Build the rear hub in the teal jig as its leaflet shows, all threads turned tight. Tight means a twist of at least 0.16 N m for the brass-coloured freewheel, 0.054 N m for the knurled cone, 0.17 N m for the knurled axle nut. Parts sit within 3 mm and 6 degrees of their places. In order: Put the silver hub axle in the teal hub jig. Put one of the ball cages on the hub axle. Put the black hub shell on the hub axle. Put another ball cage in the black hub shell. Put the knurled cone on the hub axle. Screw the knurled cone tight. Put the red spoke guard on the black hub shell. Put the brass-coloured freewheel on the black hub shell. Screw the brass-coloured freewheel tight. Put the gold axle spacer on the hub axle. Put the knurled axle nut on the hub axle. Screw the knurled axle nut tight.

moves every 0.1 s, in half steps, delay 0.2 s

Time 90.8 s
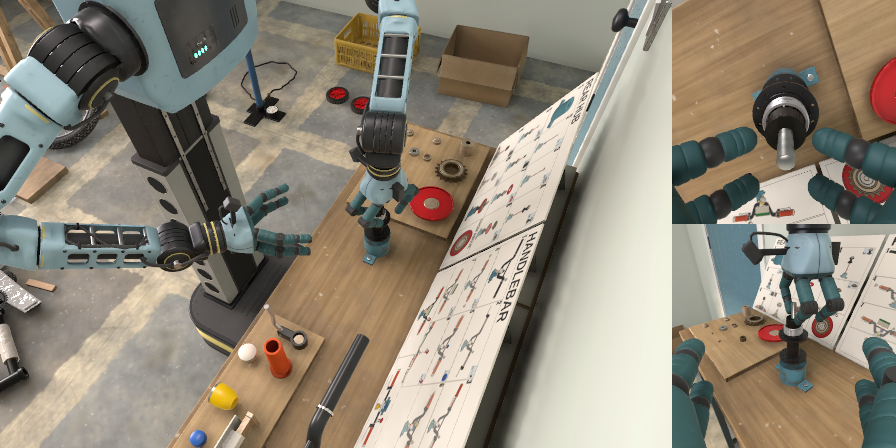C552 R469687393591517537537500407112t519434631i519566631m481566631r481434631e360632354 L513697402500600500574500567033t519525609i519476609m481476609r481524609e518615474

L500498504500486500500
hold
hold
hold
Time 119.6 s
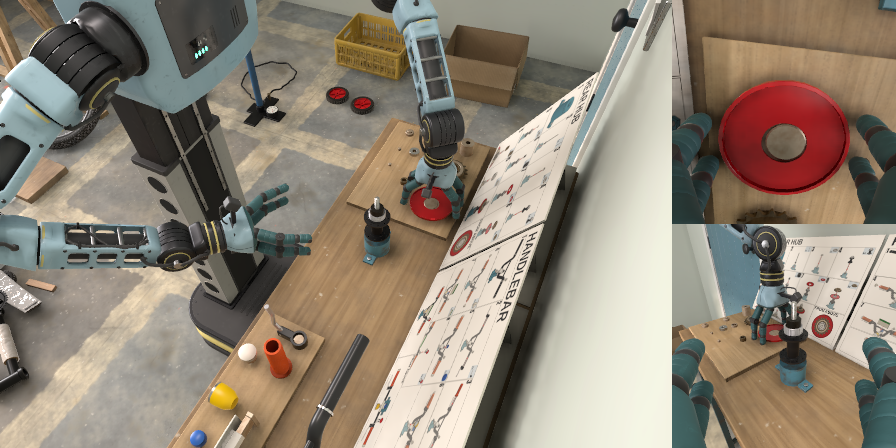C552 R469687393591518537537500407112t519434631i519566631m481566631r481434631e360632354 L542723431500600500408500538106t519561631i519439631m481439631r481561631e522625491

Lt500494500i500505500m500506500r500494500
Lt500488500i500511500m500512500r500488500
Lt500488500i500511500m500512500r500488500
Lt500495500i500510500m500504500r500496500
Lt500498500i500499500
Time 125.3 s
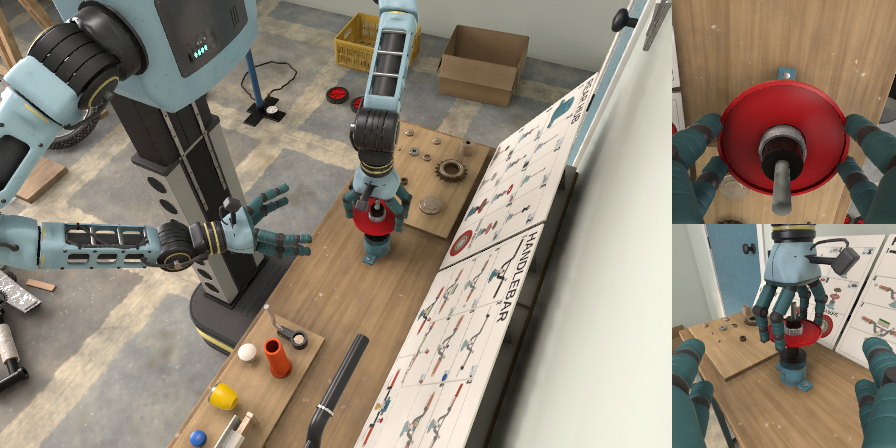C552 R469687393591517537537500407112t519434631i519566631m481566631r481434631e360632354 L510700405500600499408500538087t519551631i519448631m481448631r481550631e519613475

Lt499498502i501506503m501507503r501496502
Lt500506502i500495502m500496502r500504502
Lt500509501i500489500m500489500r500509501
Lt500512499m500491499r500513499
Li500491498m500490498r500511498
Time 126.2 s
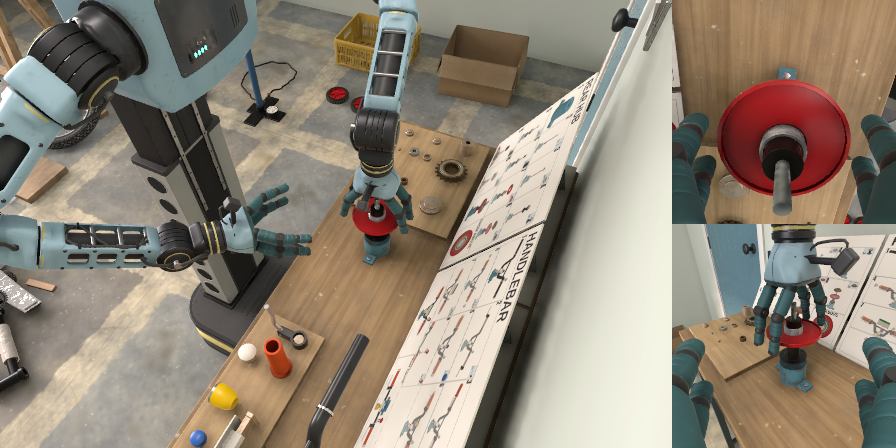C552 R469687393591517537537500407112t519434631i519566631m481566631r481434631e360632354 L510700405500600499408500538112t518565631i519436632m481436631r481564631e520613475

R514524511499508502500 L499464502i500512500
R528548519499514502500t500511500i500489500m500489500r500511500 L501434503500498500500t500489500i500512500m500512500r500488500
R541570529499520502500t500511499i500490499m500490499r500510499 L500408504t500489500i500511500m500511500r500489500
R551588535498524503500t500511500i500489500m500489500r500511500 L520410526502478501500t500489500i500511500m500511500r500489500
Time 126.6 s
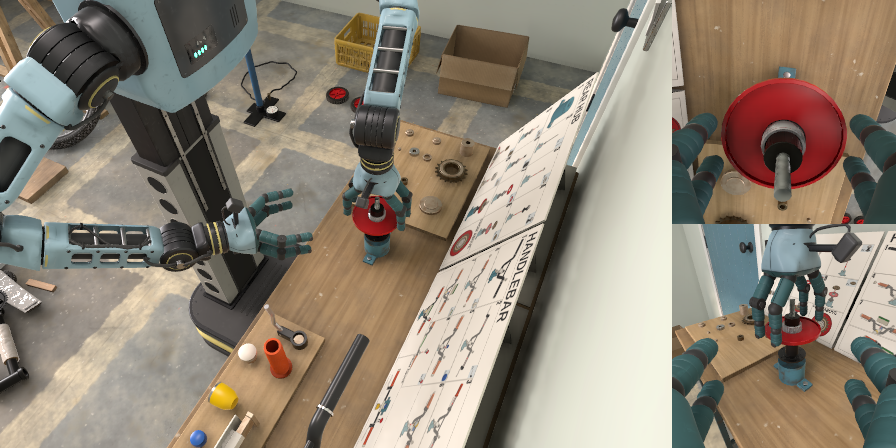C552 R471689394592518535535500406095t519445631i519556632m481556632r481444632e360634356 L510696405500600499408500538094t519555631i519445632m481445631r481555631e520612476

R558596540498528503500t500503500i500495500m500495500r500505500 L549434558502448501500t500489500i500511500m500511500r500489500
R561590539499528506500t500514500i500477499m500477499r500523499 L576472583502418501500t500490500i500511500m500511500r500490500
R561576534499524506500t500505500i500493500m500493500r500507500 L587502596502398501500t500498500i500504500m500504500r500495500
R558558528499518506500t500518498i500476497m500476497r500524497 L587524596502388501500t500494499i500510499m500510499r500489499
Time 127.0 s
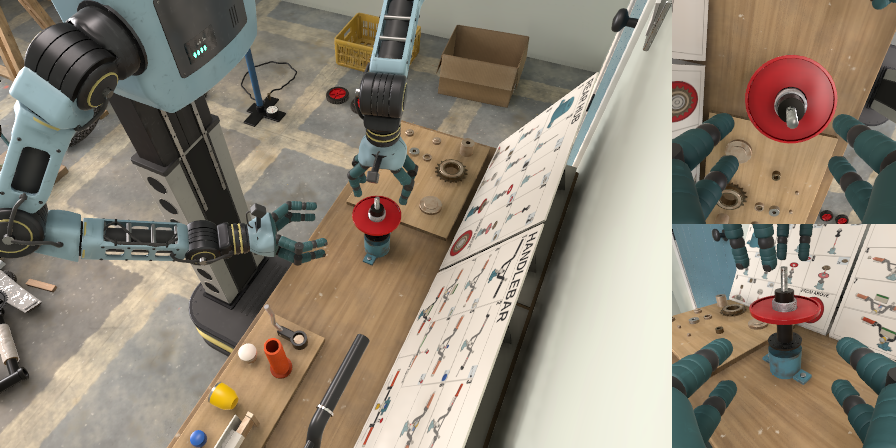C552 R479704398596518521522500402075t519454631i519546631m481546631r481454631e363650370 L514683410500600499402500522069t519542631i519457631m481457631r481543631e523604481

R551542519t500495500i500507500m500507500r500493500 L581534591502384501500t500498500i500502500m500502500r500498500
R547532514 L573538584503382499500t500493499i500508499m500509499r500492499e507508565
R546524509 L572538578503382499500t500501500i500499500m500499500r500502500e504508556
R549520508 L570542577503382499500t500501500
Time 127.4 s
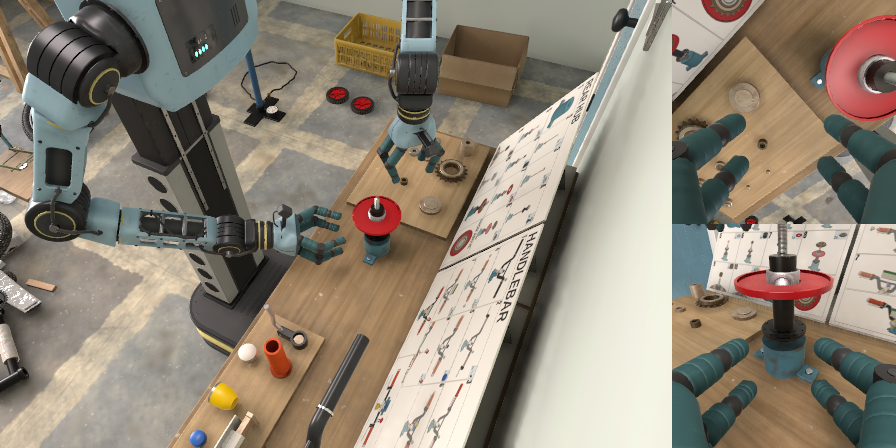C552 R489714403597520512512500401053t519464631i519533631m481533631r481467631e370662385 L529687426499600499409499459056t519537631i519464631m481464631r481535631e526604496

R549516508 L570544577501384498500
R551514508 L572550583501384498500
R551510508500500500500 L573552584501384498500
R550510507 L575560585500388500500
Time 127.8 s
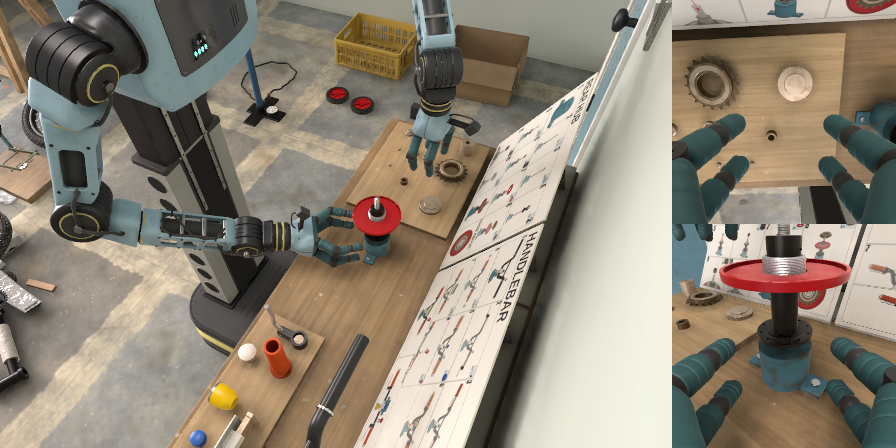C552 R497717404597521511512500401069t519457631i519542631m481542631r481458631e378666388 L541694439500600500455500411057t519537631i519464631m481464631r481536631e527606506

R544508505 L576570583500396500500
R533506503 L563572570501418498500
R518504501 L539566547501448498500
L519548523501474498500
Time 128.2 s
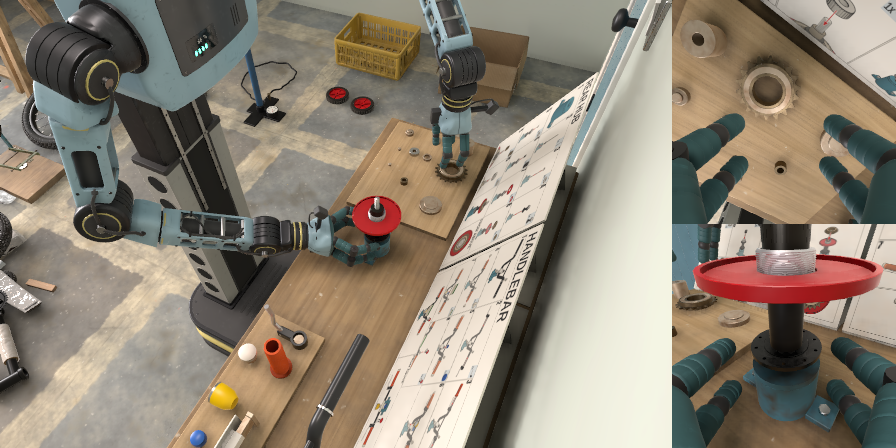C552 R506719405597521511512500401069t519457631i519542631m481542631r481458631e386668389 L553705453499600500517500401057t519537631i519463631m481463631r481537631e526611513

L505526508
hold
hold
hold
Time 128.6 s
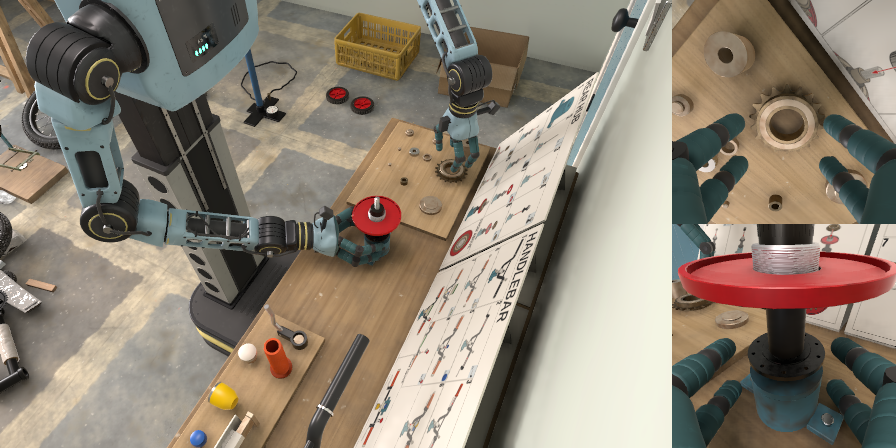C552 R508719405597521511512500401069t519457631i519542631m481542631r481458631e389669389 L557713457499600500534501406057t519537631i519463631m481463631r481537631e525616513

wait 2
L497498498
R497500498 L496498495
hold
L497498498
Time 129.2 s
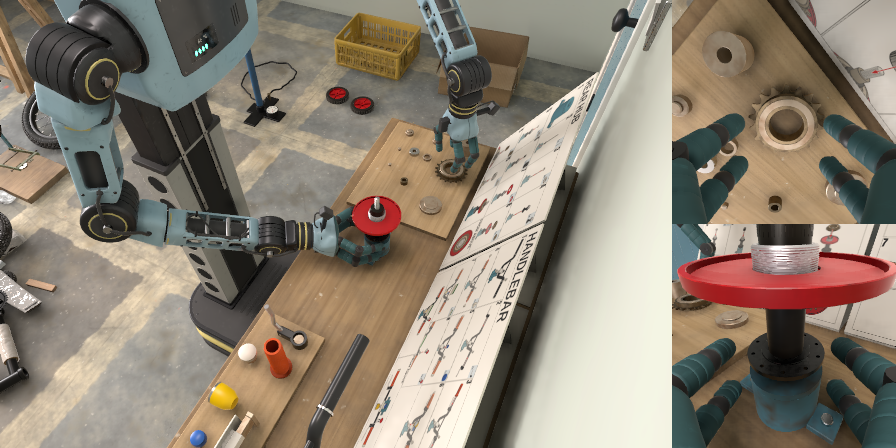C552 R508719405597521511512500401069t519457631i519542631m481542631r481458631e389669389 L557713457499600500533501406057t519537631i519463631m481463631r481537631e525616513

hold
hold
Rt500511500i500489500m500489500r500511500 L497520501498500499500
R497500498 L497540501
Rt500511500i500489500m500489500r500511500 L497552501
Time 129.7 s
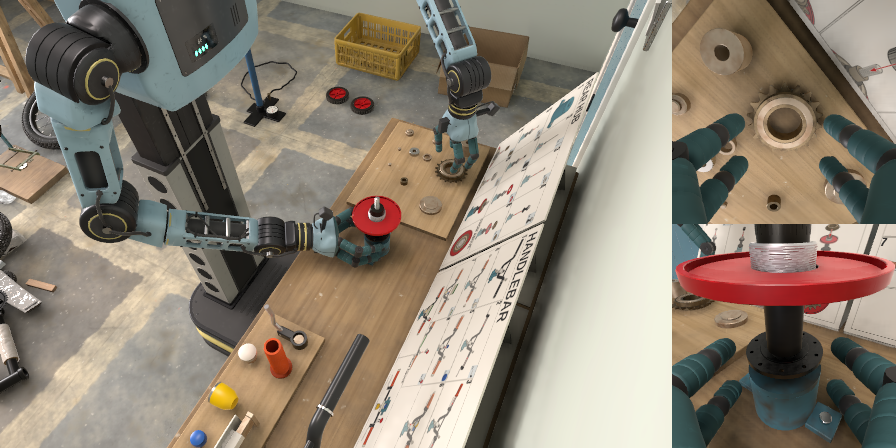C552 R507719405597521511512500401069t519457631i519542631m481542631r481458631e389669389 L557713457499600500533501406057t519537631i519463631m481463631r481537631e525616512

Rt500503499i500496499m500496499r500504499 L498548499
Rt500510498i500485497m500486497r500514497 L498532499
Rt500518495i500473492m500474492r500526492
Rt500522494i500467489m500468489r500533489
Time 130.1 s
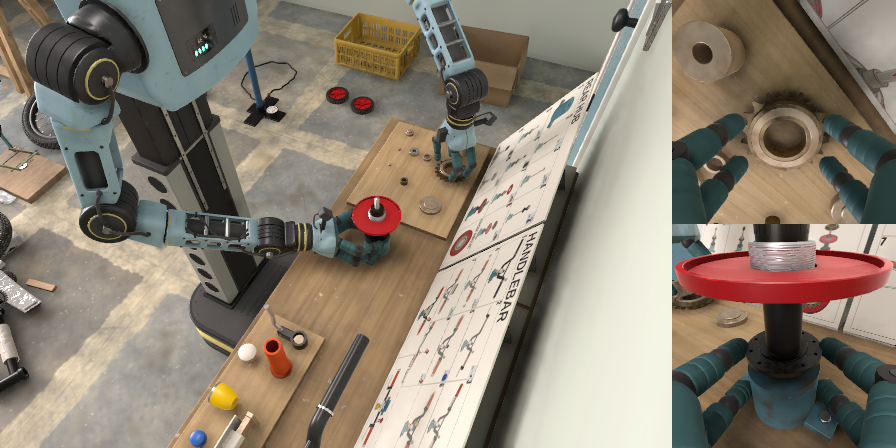C552 R507720405597521511512500401050t519467631i519533631m481533631r481467631e389669389 L557721456499600500533500406057t519537631i519463631m481463631r481537631e524621510

hold
L497498501
Ri500467489
Lt500488500i500511500m500512500r500488500
Lt500495499i500508499m500508499r500492499
Lt500497500i500504500m500504500r500496500
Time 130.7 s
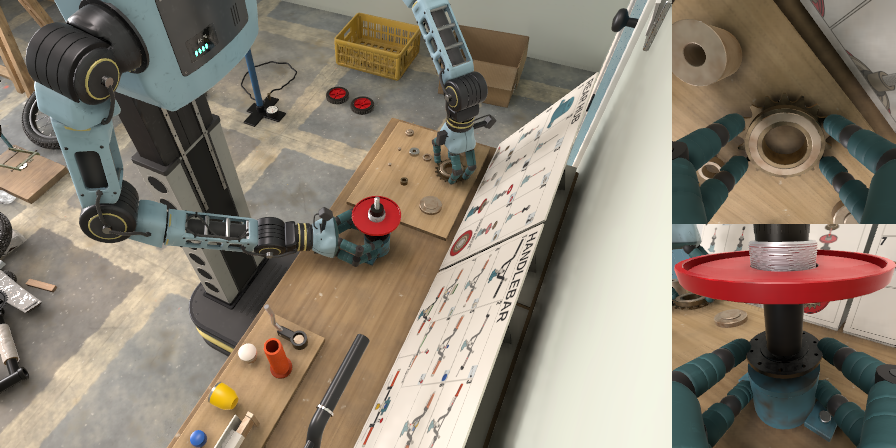C552 R507720405597521511512500401047t519469630i519532631m481531631r481469631e389669389 L557722457500600500533500406057t519537631i519463631m481463631r481537631e524622509

Lt500495499i500507499m500507499r500493499
Lt500487498i500519496m500519496r500481496
Lt500480495i500530491m500530491r500470491
L497496501t500478494i500532490m500532490r500468490
L497490501
L495474497501496498500e505480503
L488456488501490498500e508468507
L473436472500472500500
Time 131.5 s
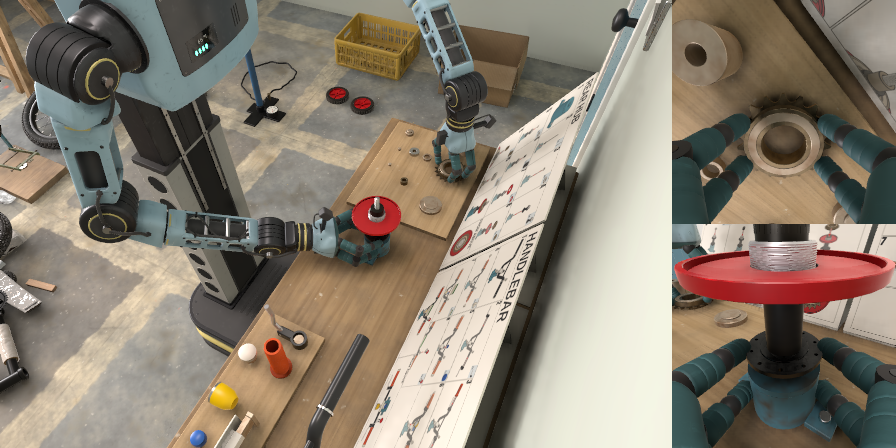C552 R507720405597521511512500401047t519469630i519532631m481531631r481469631e389669389 L557722457500600500533500406049t519532631i519467631m481467631r481532631e524622509

L452420452500448500500
L434410432500422500500
L425410422500404500500
L422414420499394502500
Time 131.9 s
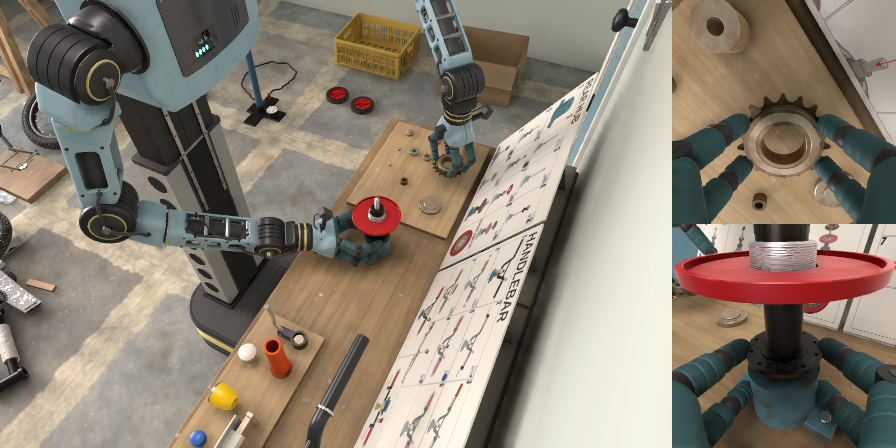C552 R507720405597521511512500401047t519469630i519532631m481531631r481469631e388669389 L554713453501600500546499411049t519532631i519467631m481467631r481532631e525616510

L424420421499390502500
L426426425501388503500e502472457
L426430425501388503500e501470447
L426432425499388502500
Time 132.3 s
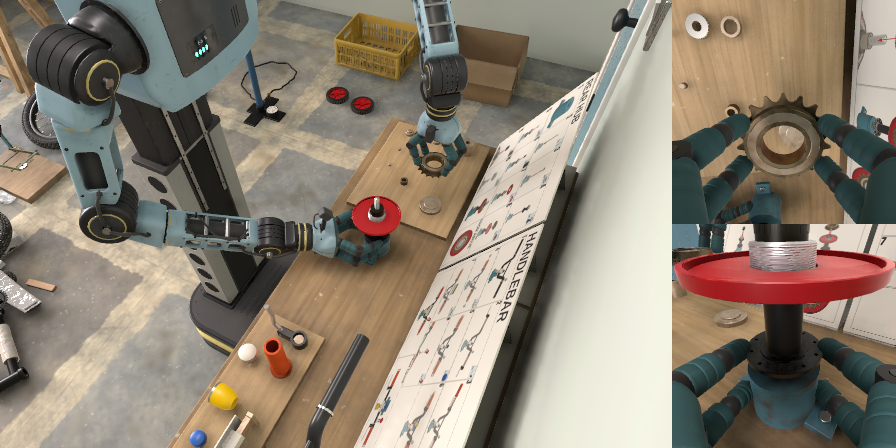C552 R507720405597521511512500401047t519469630i519532631m481531631r481469631e388669389 L542699440501600499587499451049t519532631i519467631m481467631r481532631e526609507

L424434424499388502500
L424434421500388500500
L419436417499388502500
L414440411499394502500
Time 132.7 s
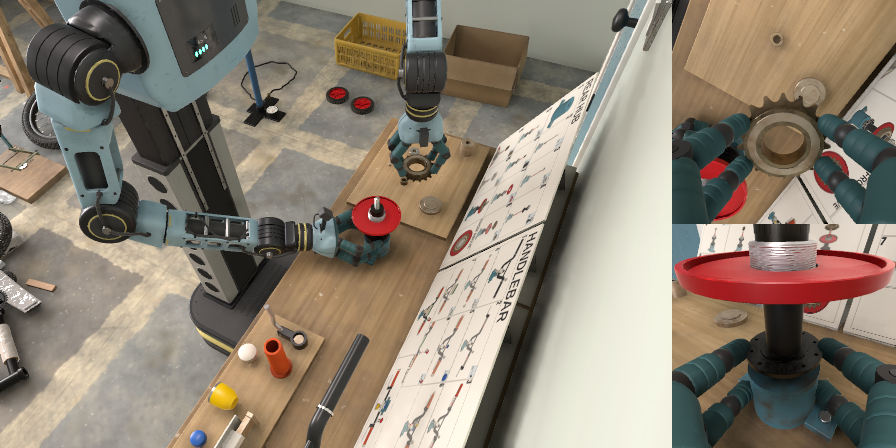C552 R507720405597521511512500401047t519469630i519532631m481531631r481469631e389669389 L530688427501600499599499513049t519532631i519467631m481467631r481532631e527605499

L410452409499404502500
L421476422499424502500
L446504446500448500500
L470520473500470500500
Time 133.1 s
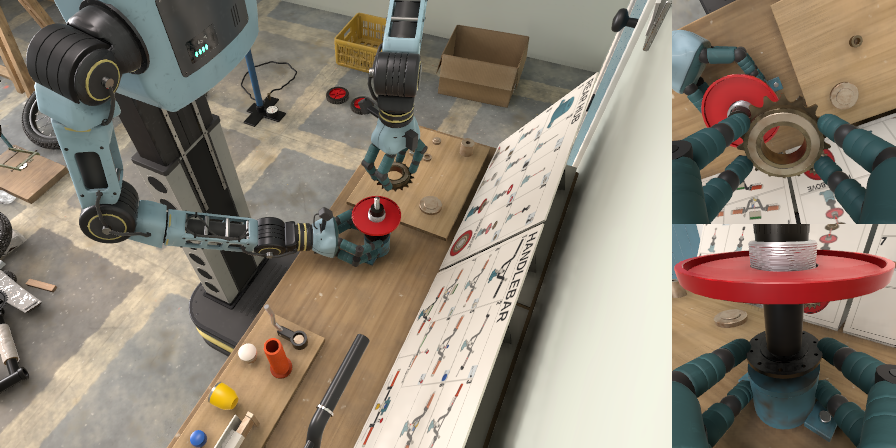C552 R507720405597521511512500401047t519469630i519532631m481531631r481469631e389669389 L519679415501600500577500563049t519532631i519467631m481467631r481532631e524602486

L487518490
hold
hold
hold
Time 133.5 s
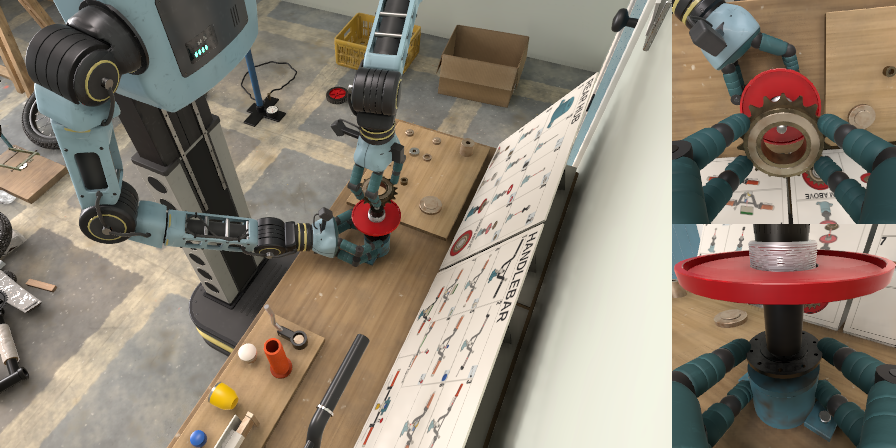C552 R507720405597521511512500401047t519469630i519532631m481531631r481469631e389669389 L510680406500600501555499584049t519532631i519467631m481467631r481532631e521603478

L497498501
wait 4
L499516502
L500534500499500502500
L500554500
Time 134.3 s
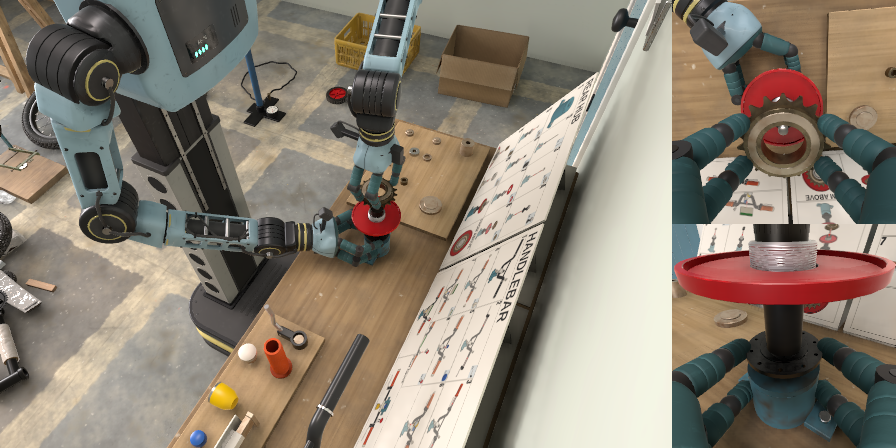C552 R507720405597521511512500401047t519469630i519532631m481531631r481469631e389669389 L510680405500600500555500584049t519532631i519467631m481467631r481532631e521603478

L498560499
L497546501
hold
hold
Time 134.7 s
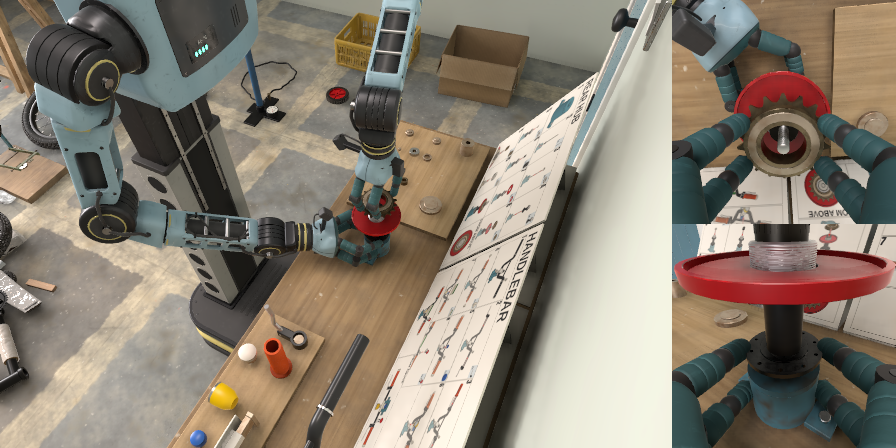C552 R507720405597521511512500401047t519469630i519532631m481531631r481469631e389669389 L510689405499600500555500584049t519532631i519467631m481467631r481532631e521608477

hold
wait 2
L497502501
L497506501
L497510501
